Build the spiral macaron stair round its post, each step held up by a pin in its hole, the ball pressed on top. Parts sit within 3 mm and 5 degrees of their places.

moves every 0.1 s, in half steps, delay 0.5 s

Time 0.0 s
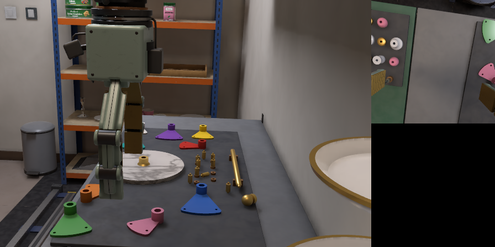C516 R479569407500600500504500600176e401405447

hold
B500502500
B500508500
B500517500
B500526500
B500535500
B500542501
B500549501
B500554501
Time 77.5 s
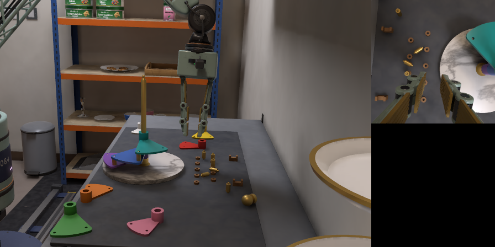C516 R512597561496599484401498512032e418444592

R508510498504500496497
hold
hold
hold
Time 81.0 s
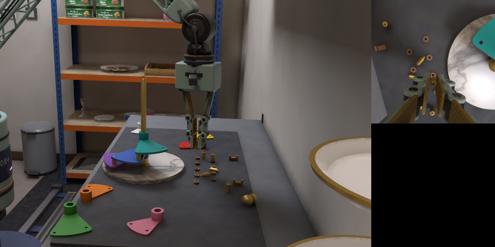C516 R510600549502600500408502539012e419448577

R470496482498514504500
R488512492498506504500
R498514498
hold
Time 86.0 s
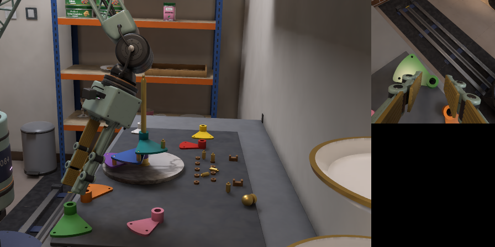C516 R439605479462587469437500578048e403445549

R494530494
R496520496
hold
hold
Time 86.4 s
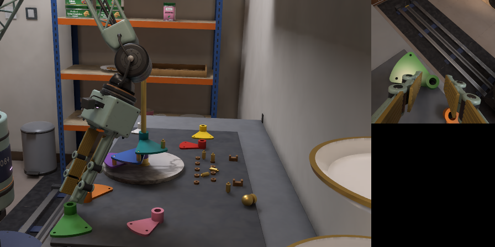C516 R437611478461587469437500578048e406448546

R500498500500500500460
R500500500500500500460
R500500500500500500460
hold
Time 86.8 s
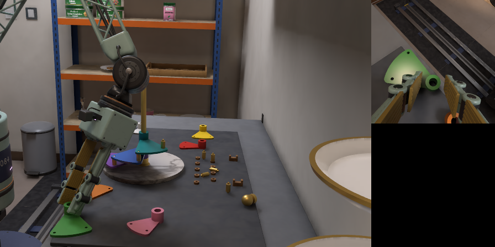C516 R436618477461587469437500578048e408452544

R500500500500500500462
hold
hold
hold
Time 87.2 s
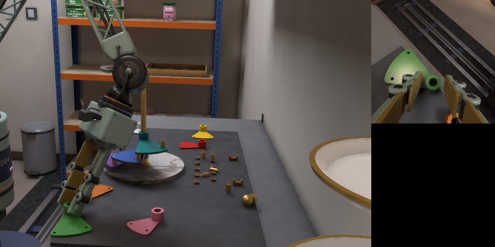C516 R436618477461587468437500578048e408451544

R500478500
R500454502
R504436510500496500500
R508436518500492500500
R516426536500488502500
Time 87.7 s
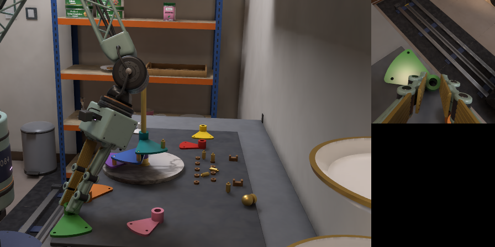C516 R436618477461587468437500578028e408451544

R522416552500482502500
R526410562500478502500
R526412560500478502500
R528412560502480502500
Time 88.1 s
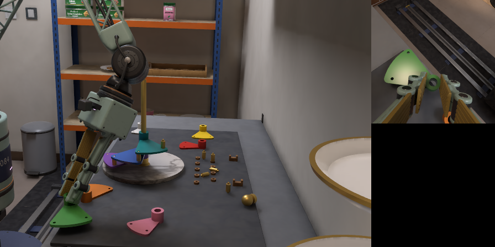C516 R436610478462587468436500577027e404447547

R528412560502480502500
R528412560502478500500
R528412560500478500500
R528412560500478500500
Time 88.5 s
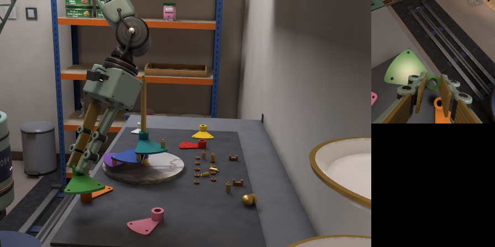C516 R441593487467587463426501568027e397435560

R528414562502478502500
R530418566502478502500
R532422570502478500500
R537430578500476500500
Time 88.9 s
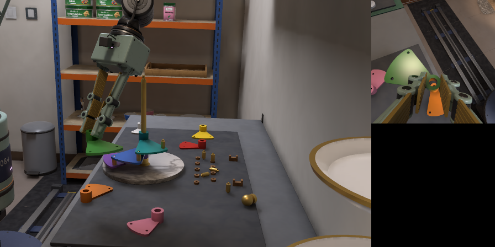C516 R446575500473586458417500555027e388425573

R537440582500476500500
R541454590502476502500
R543464594502476500500
R545476596502476500500
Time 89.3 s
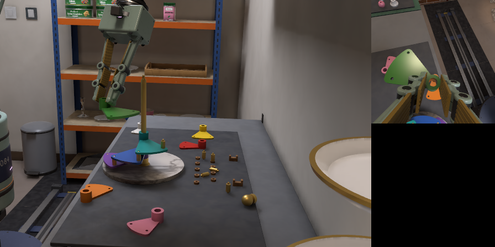C516 R452557513480586454408500540027e377417585

R543486594502476500500
R537494580502480500500
R528500560504486500500
R518502538504492498500
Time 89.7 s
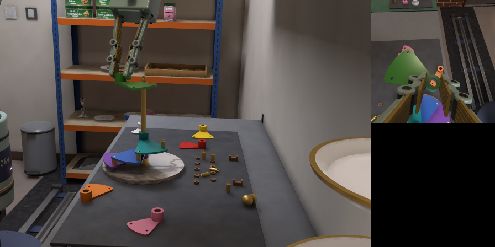C516 R460544530488586451403500523027e370412595

R512502522504496498500
R506502510
hold
R500500500500500500500
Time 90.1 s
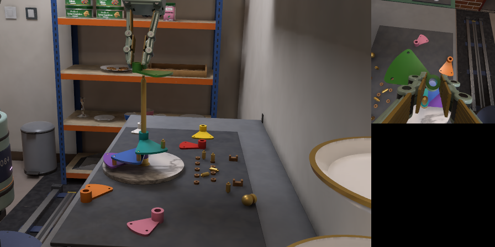C516 R468540549496586449400500507027e368411603

hold
R500502500
R502512496
R502522494
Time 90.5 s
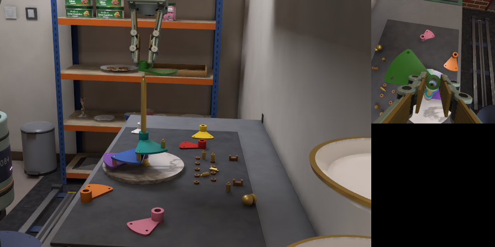C516 R471540555499587450400500503027e368411605

R500528496
R498532500
R498540502
R500550502
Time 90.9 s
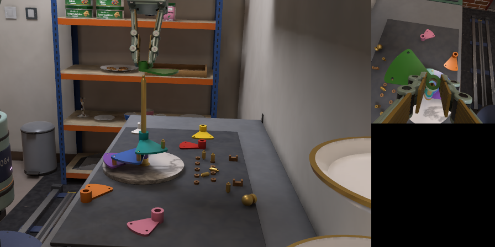C516 R471540555499587450400500503027e368411605

R502566500
R502580500
R500590502502498500500
R498590502
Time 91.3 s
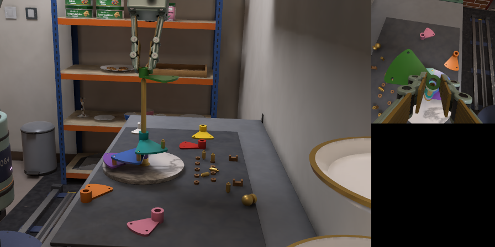C516 R471545554498587450400500503027e371412605

R500588502502500500500
R502586502502500500500
R500576502
R498560500
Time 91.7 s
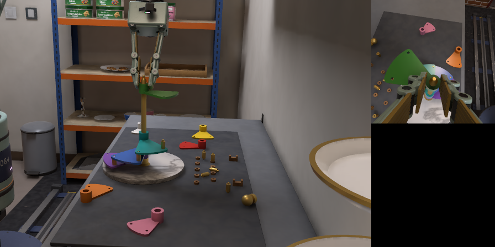C516 R472559554498586450400500503027e378415604

R500538500
R500522500502500500500
R500512502
R500506502
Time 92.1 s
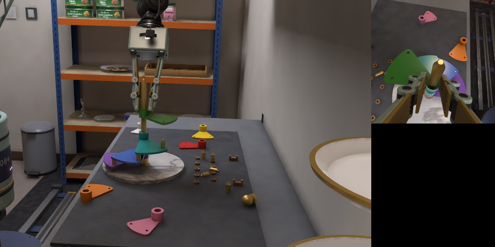C516 R472577555498587450400499503027e390421603

R498504504498500498500
hold
hold
hold
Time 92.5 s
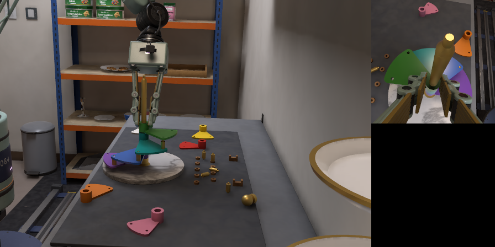C516 R472587555498587451400499503027e395425603

R500502500500502500522
hold
hold
hold
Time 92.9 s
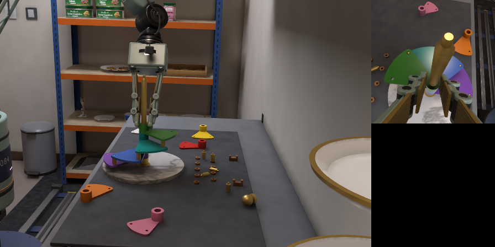C516 R471588556499587450400500503028e396425603

hold
hold
hold
hold
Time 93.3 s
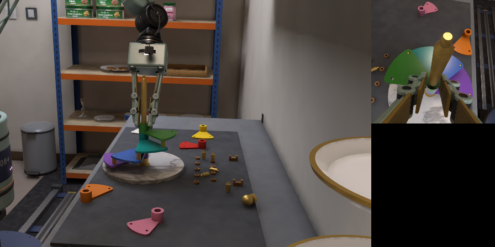C516 R471588556498587450400500504027e396425603

R502486518
R502472536
R502464548
R508472546502504498497
R528490536508518490500
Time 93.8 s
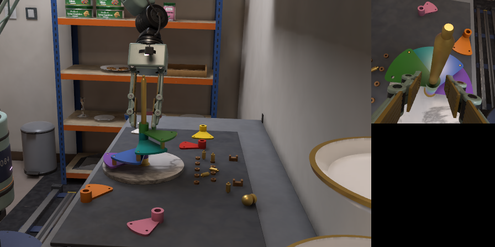C516 R471588556498587450400500504050e396425603

R550508526514532484496
R566526512518544478500
R572536507520550476497
R572538503520552476500
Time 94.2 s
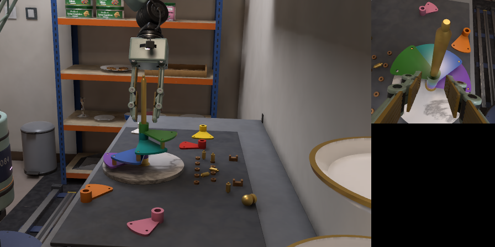C516 R472583562499587450400501503050e393423607

R572540503520554476500
R570538504520556478500
R570536504520556480495
R570538504520554482500
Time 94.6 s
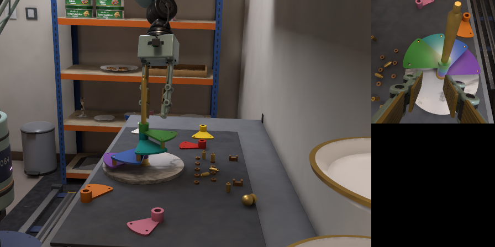C516 R480584568498590457403509524045e397426607

R570536502518556482497
R570538504518556484500
R570538504520556486497
R570538504520556488500
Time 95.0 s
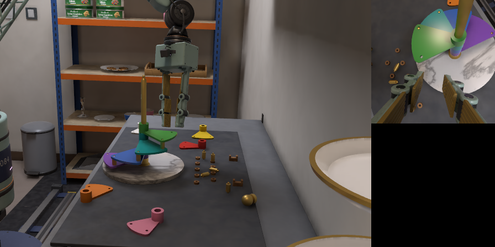C516 R495591569498595470422517561042e408434602

R568536502520554490500
R556530502516546492500
R542524500512534494500
R528514502508522496500
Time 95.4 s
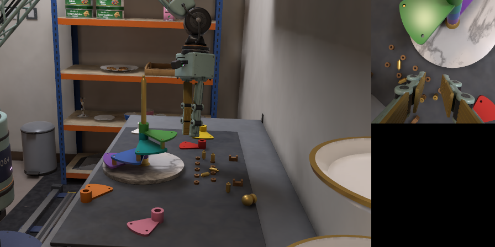C516 R509598570497598483455514588034e419443596

R516510500506514496500
R506504500
hold
hold
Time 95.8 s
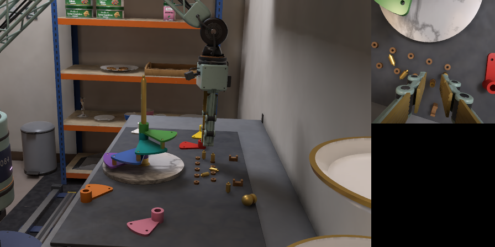C516 R523605570498600496492504600031e428454590

hold
R502516500
R500532500
R500540500
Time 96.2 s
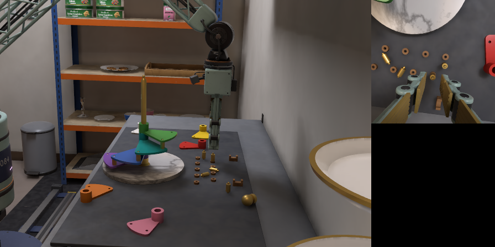C516 R527608571499600500504500600031e431457588

R500534500
R502528500
R500526500
R498516500
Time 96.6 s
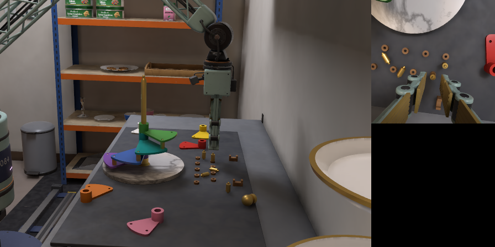C516 R527608571500600500504500600031e431457588

hold
R500500500
R500500500500500500469
hold
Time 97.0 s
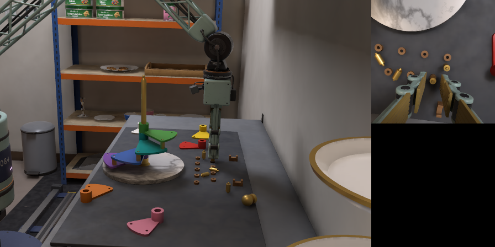C516 R527616571500600500503500600031e434461587

hold
hold
hold
hold
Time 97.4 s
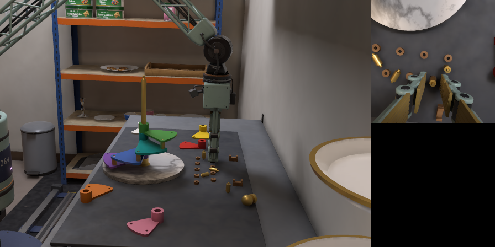C516 R527618571500600500503500600031e435462587

hold
hold
R498476498
R496450496
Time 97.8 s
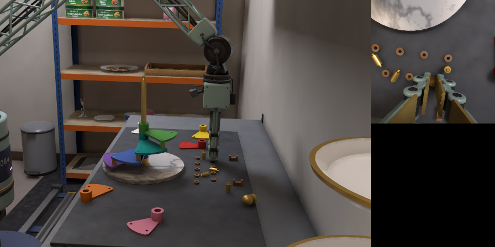C516 R527618571500600500503500600012e435462587

R482426490
R470420484
R452412476
R444408468
R432414462
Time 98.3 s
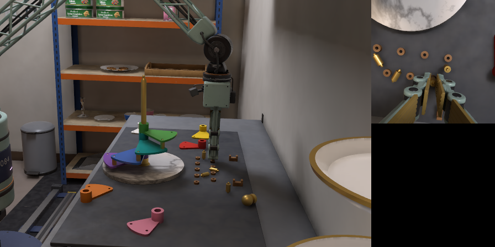C516 R527615571500600500503500600012e434461587

R424420459
R416432455
R414442453
R426458459
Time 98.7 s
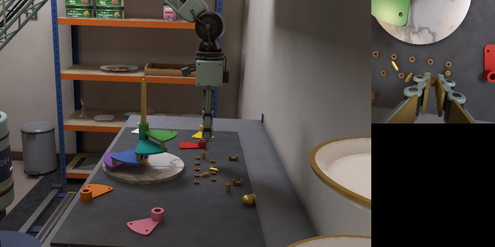C516 R519598567501600500503500600012e424450587

R444474468
R468498480
R486512490
R498516498
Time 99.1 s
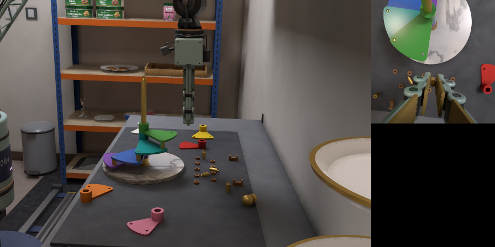C516 R503583558502600500503500600012e408436584

hold
hold
hold
R500516500
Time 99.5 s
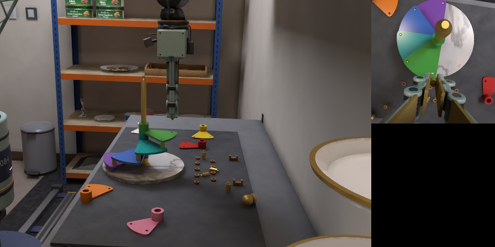C516 R493578552501600501504499600012e398429582

R500532500
R500536500
R498526500
R500516500
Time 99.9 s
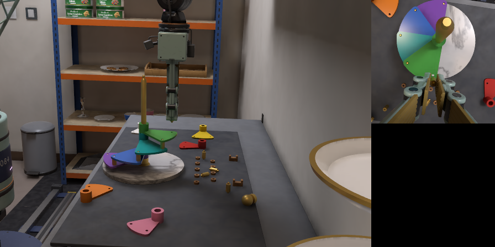C516 R493580552500600500503500600012e399430582

R502516498
R500512500
R500510500
R500506500
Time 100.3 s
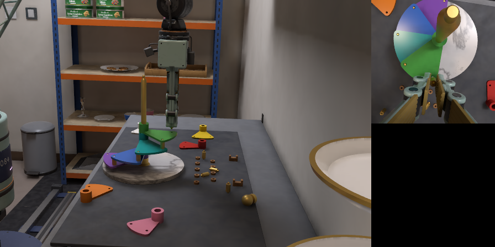C516 R493585552499600500503500600012e401432581

R500502500
hold
hold
R500500500500500500517
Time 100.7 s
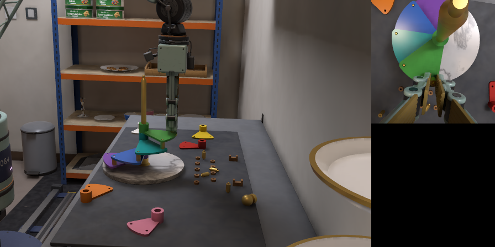C516 R493588552500600500503500600012e403433580

hold
hold
hold
hold
hold
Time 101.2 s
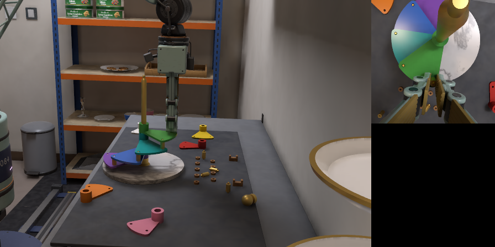C516 R493589552500600500503500600012e403433580

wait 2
R500478500
R500456504
R504450522500502500500
R514468546500506500504
R523496576500508500500
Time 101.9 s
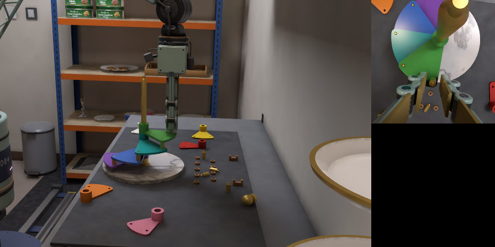C516 R493589552500600500503500600029e403433580

R527516596500510500505
R529530606500512502500
R529528608500512500503
R531528608502512500500
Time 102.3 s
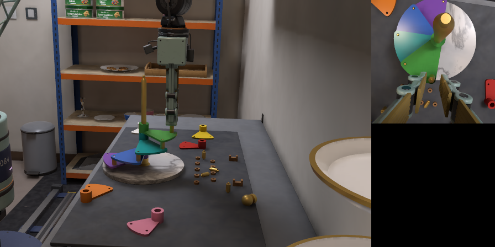C516 R493582554500600500504500600029e400431582

R529528608502510498500
R531530606502510498500
R529526608502512498504
R531528606504512498500
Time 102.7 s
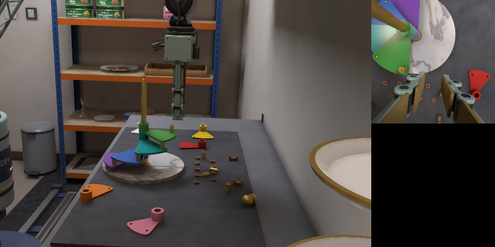C516 R498584572500600499511501599034e404432591

R529530606504512500500
R529528606504512498503
R529528606502512498505
R531528606502510498500
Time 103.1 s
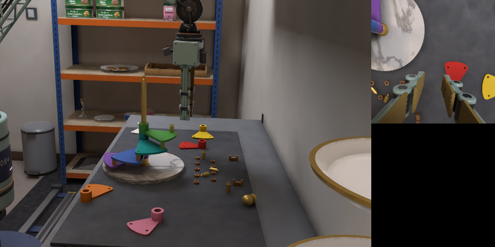C516 R504590594500600499519502598037e410435602

R531528606504510498500
R531528606504512498500
R529526602504512498503
R525524588502508498500
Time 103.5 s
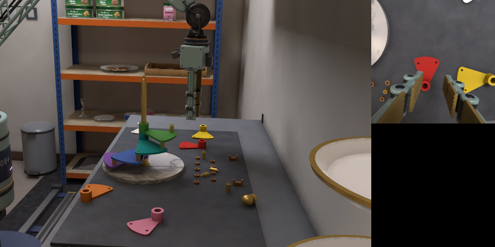C516 R511595617499600499528501596044e416441614

R518518568502506498500
R512512544504504498500
R508506524504504498500
R502502508
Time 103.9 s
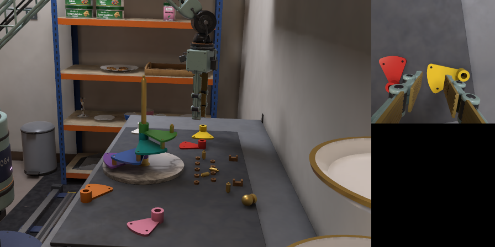C516 R517601639499600499536501593046e423447626

hold
hold
hold
R500522500
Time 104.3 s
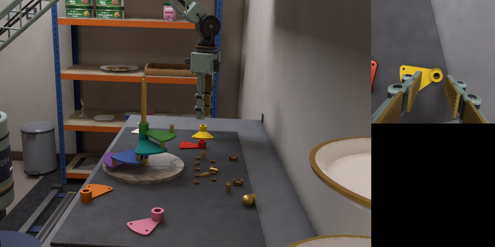C516 R521605654499600499541502591049e427453635

R500542500
R502552500
R500540500
R500534500
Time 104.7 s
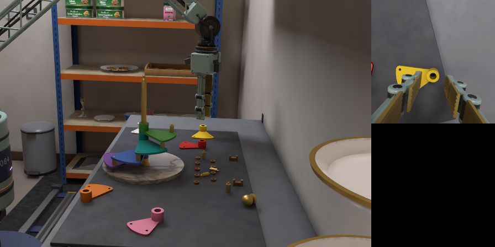C516 R521605655500600500542500591049e427453635

R500532500
R500520500
hold
hold
